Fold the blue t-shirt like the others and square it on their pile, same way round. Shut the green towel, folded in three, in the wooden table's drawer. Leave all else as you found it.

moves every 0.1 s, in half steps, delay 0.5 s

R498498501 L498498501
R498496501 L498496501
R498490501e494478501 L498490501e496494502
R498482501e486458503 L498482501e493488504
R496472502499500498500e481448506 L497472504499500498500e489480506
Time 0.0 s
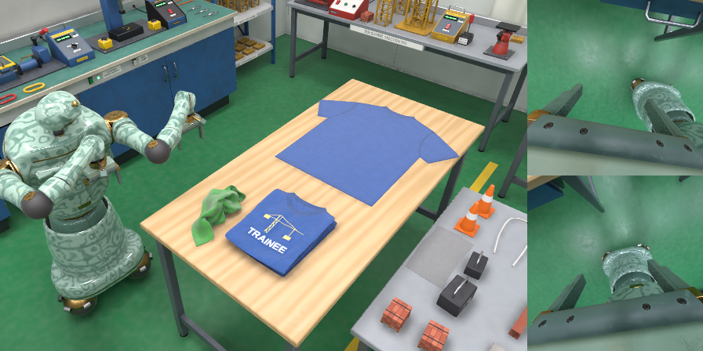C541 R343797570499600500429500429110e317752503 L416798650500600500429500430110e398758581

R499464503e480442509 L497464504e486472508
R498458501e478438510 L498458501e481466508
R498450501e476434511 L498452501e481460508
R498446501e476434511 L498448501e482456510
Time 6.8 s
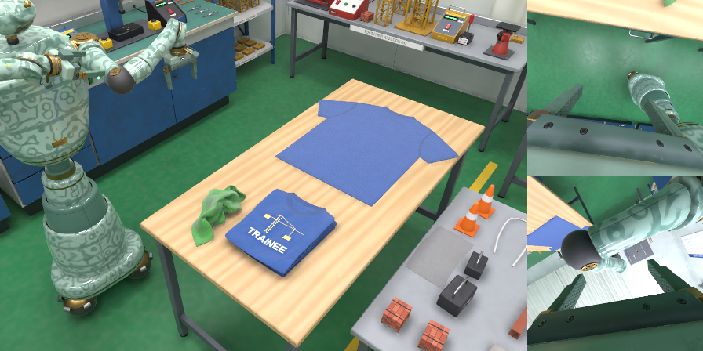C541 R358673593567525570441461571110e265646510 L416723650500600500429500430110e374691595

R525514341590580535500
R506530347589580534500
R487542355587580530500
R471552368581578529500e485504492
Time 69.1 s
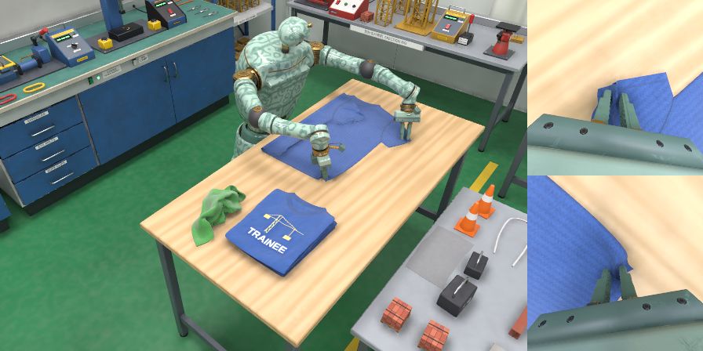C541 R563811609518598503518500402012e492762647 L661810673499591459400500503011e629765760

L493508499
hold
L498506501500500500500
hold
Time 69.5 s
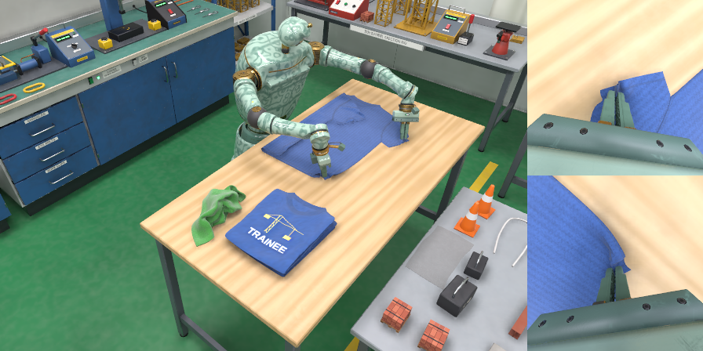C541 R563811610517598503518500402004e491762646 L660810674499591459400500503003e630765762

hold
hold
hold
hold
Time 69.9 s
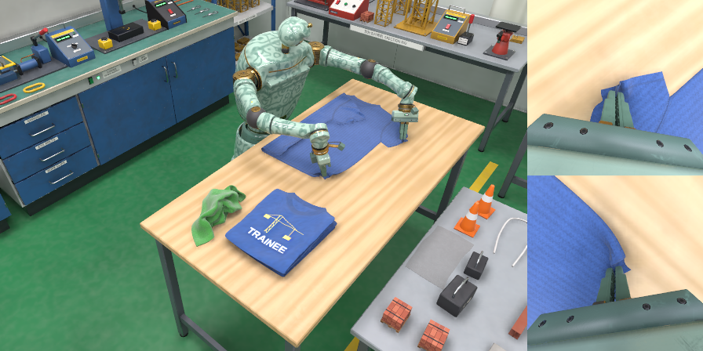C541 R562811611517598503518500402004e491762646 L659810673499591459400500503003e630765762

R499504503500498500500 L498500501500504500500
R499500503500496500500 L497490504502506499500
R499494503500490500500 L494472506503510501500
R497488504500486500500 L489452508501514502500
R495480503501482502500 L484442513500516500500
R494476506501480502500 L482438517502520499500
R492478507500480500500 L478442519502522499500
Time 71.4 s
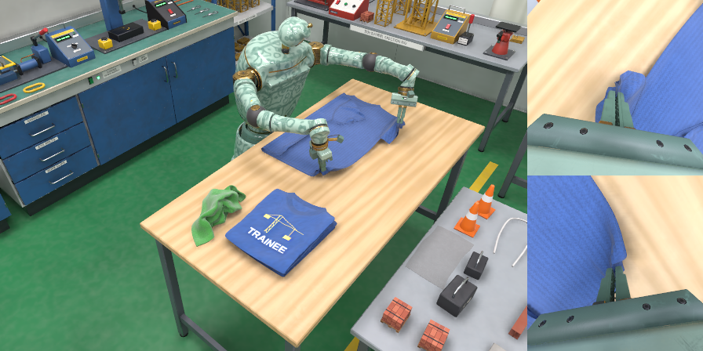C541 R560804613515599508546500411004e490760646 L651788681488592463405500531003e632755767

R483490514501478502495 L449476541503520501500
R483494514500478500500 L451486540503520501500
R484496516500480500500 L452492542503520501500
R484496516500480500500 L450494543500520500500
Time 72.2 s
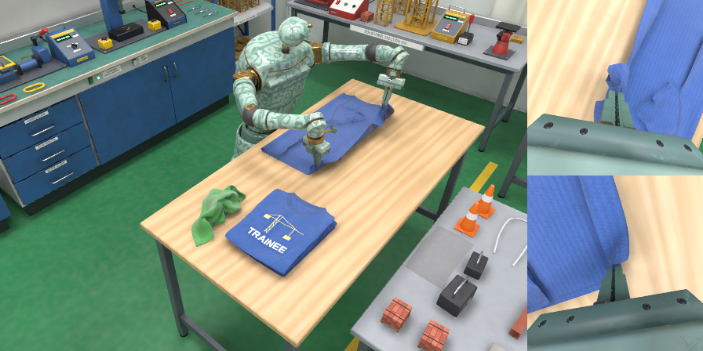C541 R554800617512599511569500428003e485759645 L634775695480593469417500555003e637750780

R484500516499478503500 L449500544502520499500
R484500516500480500500 L450504543502520499500
R483502514500480500500 L449508541503520501500
R484506513500478500500 L448516542503520501500
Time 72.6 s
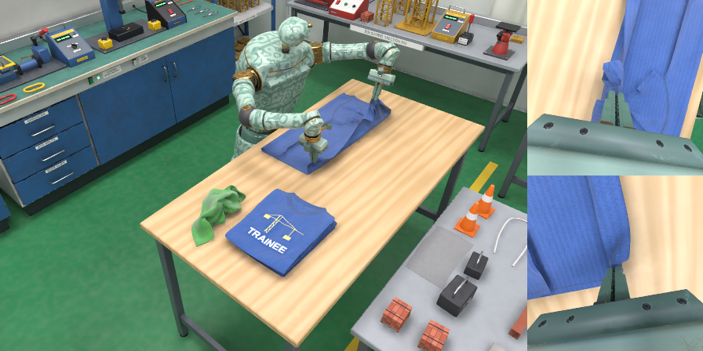C541 R551799620510599513579500439003e481760645 L623775704477593473425500566003e639750788

R484508513500478500500 L449526541502520499500
R486510512500480500500 L453534539502520499500
R488510511498480501500 L455536538502520499500
R489510508498478501500 L459538534502520499500
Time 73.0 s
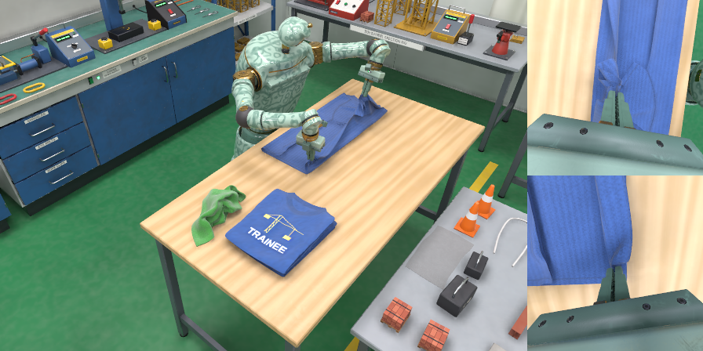C541 R547800624507599514589500454003e478760644 L611775714474594478436501577003e640750793

R490510507500478500500 L465540528502520499500
R492510507500480500500 L472542524502522499500
R492512507500480500500 L476546522502522499500
R492514507500478500500 L476552520500522500500
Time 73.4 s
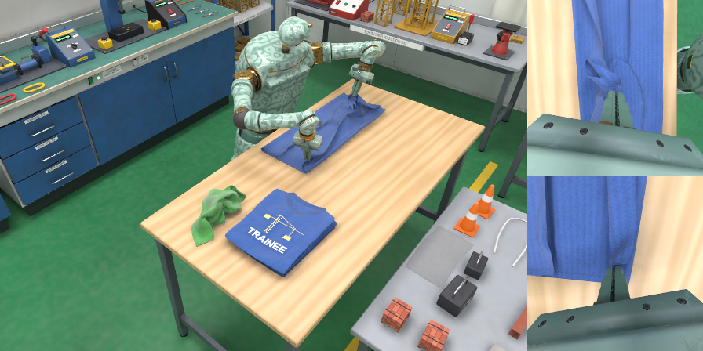C541 R545802626505599514594500466003e475762644 L602781722472594482446500584003e641754797

R494514506498480501500 L479554516499522498500
R496514505498482501500 L484552513501520497500
R497512504500484500500 L490546510501516497500
R498508501500488500500 L492534507500512500500
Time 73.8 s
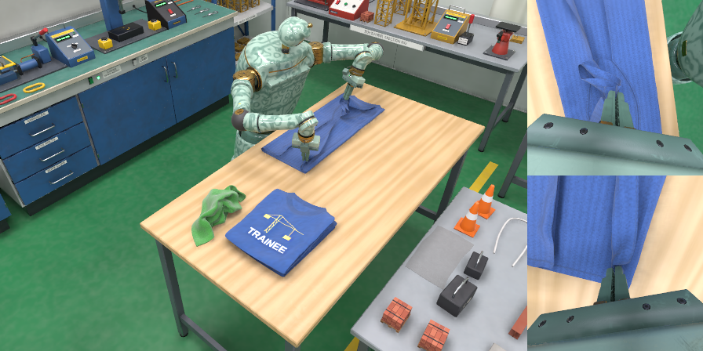C541 R543804627502599514599500483003e474764644 L595791728470595488462500592003e642759798

R498504501500492500500 L496522505500508500500
R498502501 L499510503
hold
hold
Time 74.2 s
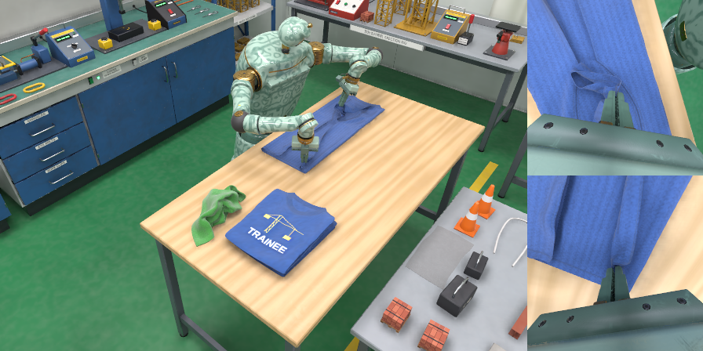C541 R542807628500599514600500495003e474766644 L592801731470595492474500597003e641767798

hold
L500500500500502500500
hold
R498500501
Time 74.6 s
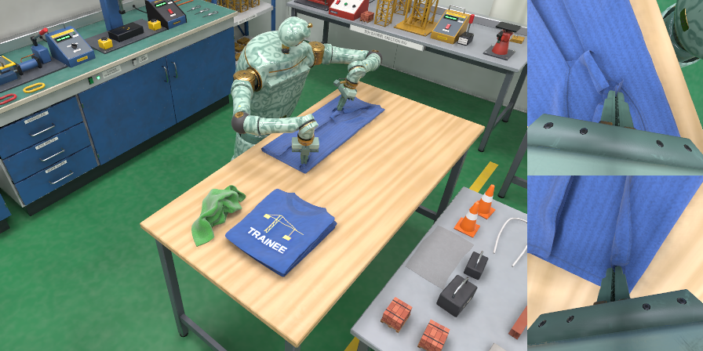C541 R542808628500599514600500500003e474767644 L591806731470595493479500598003e641769798

L498498501
hold
hold
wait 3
R496502500499500498512 L498502505500500500512
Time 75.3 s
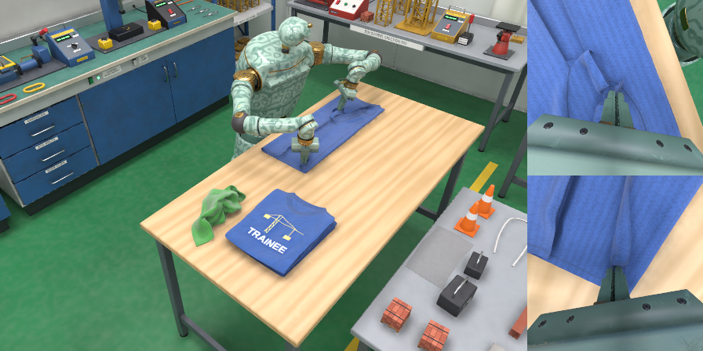C541 R541808628500599514600500500003e474767644 L591806731470595493479500598003e641769798

R491502500497500499527 L499504510501498497527
R488502499494500501500 L499504512502496492500
R488502499491500500500 L500504513502494487500
R491502500493500499500 L499504510501494490500
R494500501 L498504508
R496500502498500501500 L500502504502500499500
R496500502497500504500 L499500503504498500500
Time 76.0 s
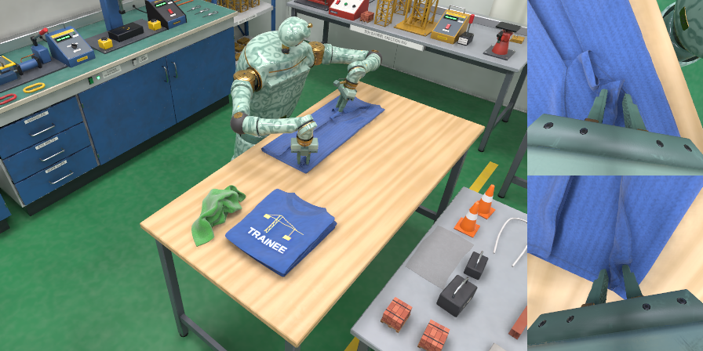C541 R540809628500599513600500500030e472767644 L591806733471595494478500598030e641768798

R492498502497498506500 L497496504507496501500
R489498501495498507500 L497496506509496500500
R485496501491500509500 L494496510512496501500
R480496502491500512500 L492496514513494502500
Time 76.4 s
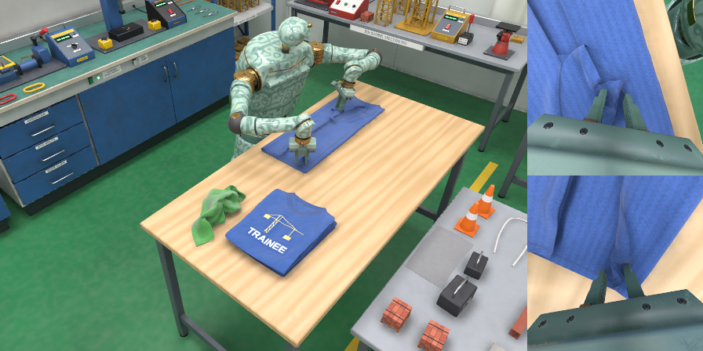C541 R539809628500600509600500500030e470768644 L591807734476597494475500597030e641767798

R476498502493500513500 L489496517513492502500
R473498501492500511500 L488498520514492501500
R471498502493500508500 L486498521514494501500
R468498504497500506500 L486498521512494501500
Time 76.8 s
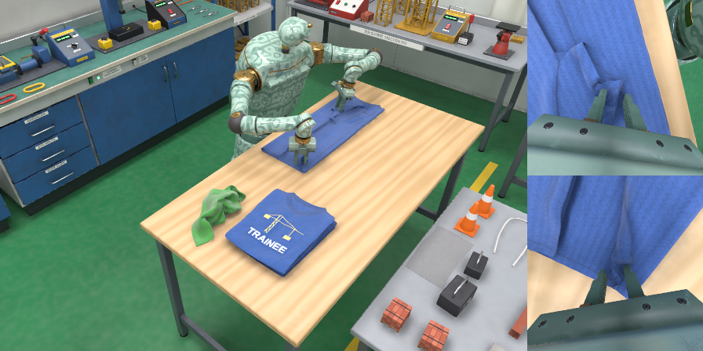C541 R537809628496600506600504500030e470767644 L591807735477597499473495596030e641765796

R461498503 L484498525509496500500
R454500502 L482498530507496501500
R449500503 L478498539
R451498502 L475500546
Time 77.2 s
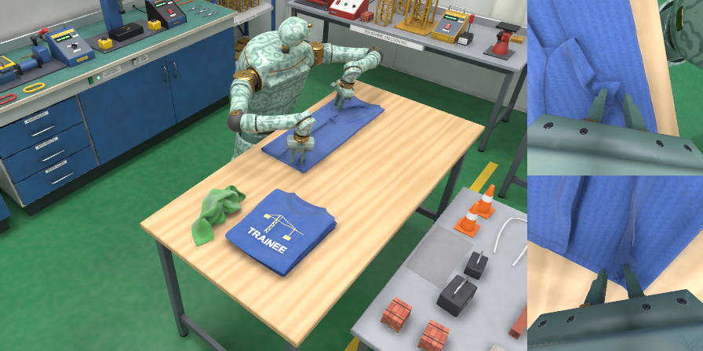C541 R531809628487599499599513500030e468765644 L588807739475596508468483593030e641763795

R458498502 L476500547
R465498503 L479498545
R472492504 L490496535
R480484504 L499494523
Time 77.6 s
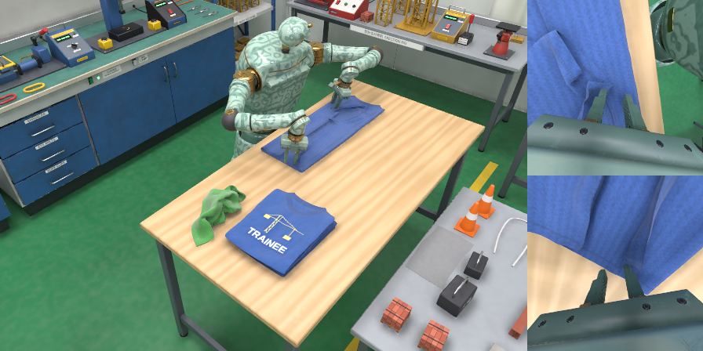C541 R524809629485599499599515500030e460764645 L585806745475596512465479591030e642761797

R486472503 L505480513
R488460502 L507466508
R490456503 L507458505
R492458502 L506458503
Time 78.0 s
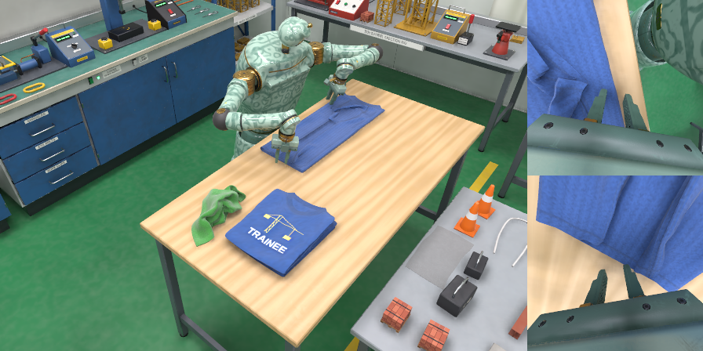C541 R515809629486599499599514500030e452764647 L581806754475596512465479591030e642761803

R496468500 L505468502
R498478501 L504478500
hold
hold
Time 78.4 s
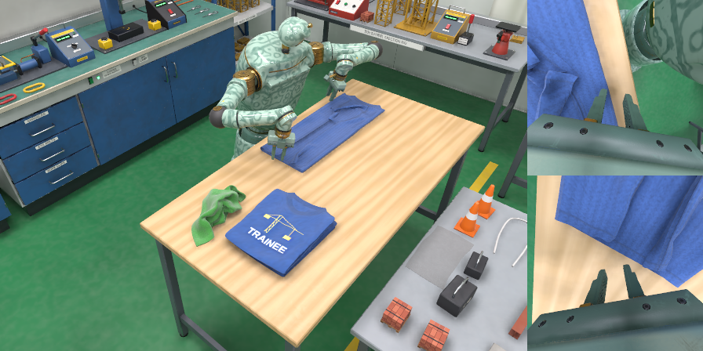C541 R512802630485599499599515500030e450760648 L582801757474596512465479591030e642757806

hold
hold
hold
hold
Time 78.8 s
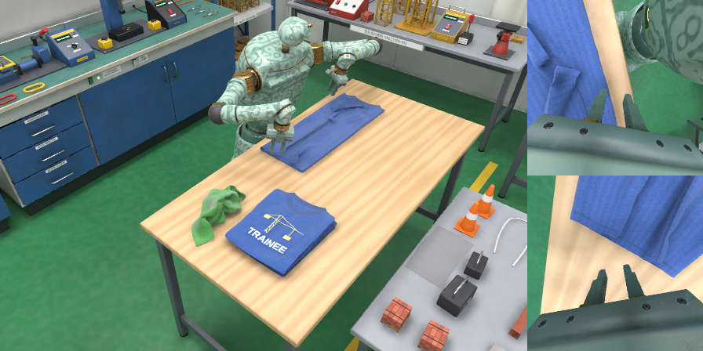C541 R511796630485599499599515500030e451757648 L583795757474596512465479591030e641754807

L499502503
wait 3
R504496503500496500503 L501496497499496498500
R509494504499492498510 L503494494499492498503
R518490508501488497500e512488498 L508494486498484496500
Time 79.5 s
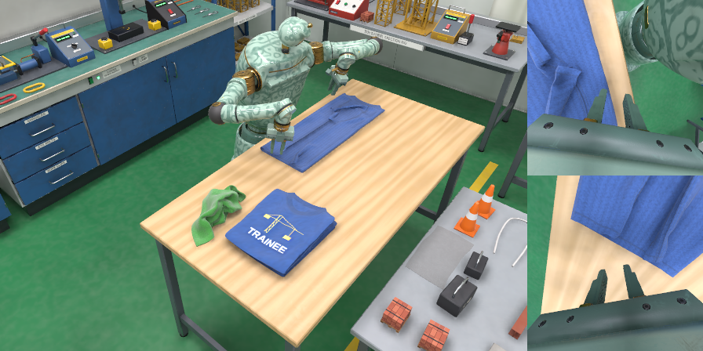C541 R511796630485599499599515500030e451757648 L583796757474596513465479591030e641754807

R527488513501484497508 L512492480499478494504
R535484515500480496500 L514488476498472492500
R538482516499476494509 L517488473497468490503
R539482517499474494500 L519486472499464489500
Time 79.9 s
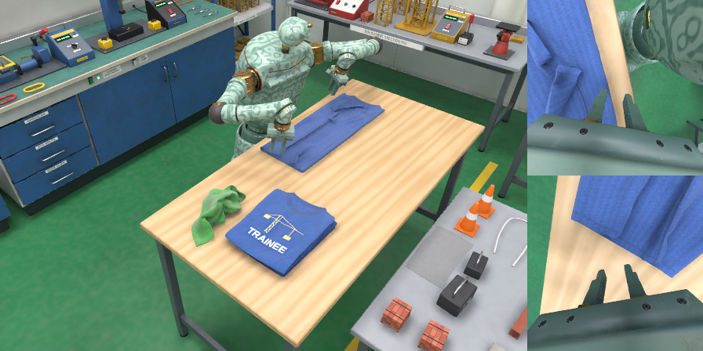C541 R512796630486599498599514503040e451757648 L583795756475596511462479590033e641753807

R539482517500476496509 L520486473499464489503
R539482517502476495500 L518486474497466490500
R541480517502474495509 L518488474497466490504
R538482516500474496500e526486497 L519486472497466490500
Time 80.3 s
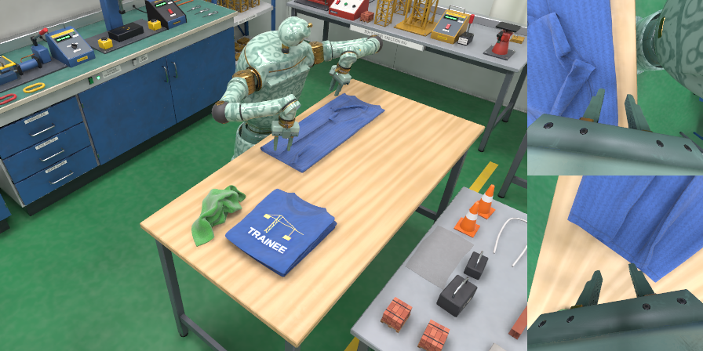C541 R519793633489599497598512517057e456755647 L586793751478597506444483581040e641751806

R538482516500476496509e527480499 L519486472497466490503
R539482517502476495500e527486499 L520486473499466489500
R540480519501476493509 L518486474499466489504
R541482517499476494500 L520488473497466490500
